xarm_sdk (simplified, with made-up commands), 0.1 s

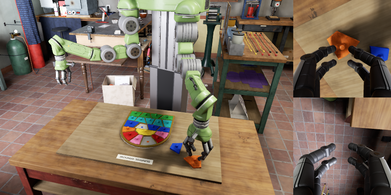R 440 -458 107, 0 0 -100, 90 44 0, 26, tips 18 -21 146, 18 21 147, -18 21 146, -18 -21 146. L 526 490 49, 0 0 -100, -5 -100 0, 26, tips 18 21 147, 18 -21 147, -18 -20 147, -18 21 146. Base. Camera 1224 714 716, -72 -49 -49, -56 83 -1
right.set_servo_cartesian([440.4, -458.1, 107.4, -179.9, 0.2, 115.9])
right.set_gripper_position(177)
right.move_thumb(18.4, -21.1, 146.4)
right.move_index(18.4, 21.1, 146.6)
right.move_middle(-18.4, 20.8, 146.5)
right.move_ring(-18.4, -20.9, 146.3)
left.set_servo_cartesian([526.4, 489.9, 49.0, -180.0, 0.0, -3.0])
left.set_gripper_position(173)
left.move_thumb(18.4, 20.6, 146.6)
left.move_index(18.4, -21.0, 146.8)
left.move_middle(-18.4, -20.4, 146.6)
left.move_ring(-18.4, 20.9, 146.5)
base.move(0.0, 0.0, 0.0)

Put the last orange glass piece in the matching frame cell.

right.set_servo_cartesian([440.4, -458.0, 107.4, -179.9, 0.1, 115.9])
right.set_gripper_position(181)
right.move_thumb(18.4, -21.8, 146.4)
right.move_index(18.4, 21.8, 146.5)
right.move_middle(-18.4, 20.1, 146.3)
right.move_ring(-18.4, -20.6, 146.4)
left.set_servo_cartesian([526.5, 490.0, 42.2, -180.0, 0.0, -3.0])
left.set_gripper_position(111)
left.move_thumb(18.4, 15.6, 146.6)
left.move_index(18.4, -16.0, 146.8)
left.move_middle(-18.4, -15.4, 146.6)
left.move_ring(-18.4, 15.9, 146.5)
base.move(0.0, -0.1, 0.0)
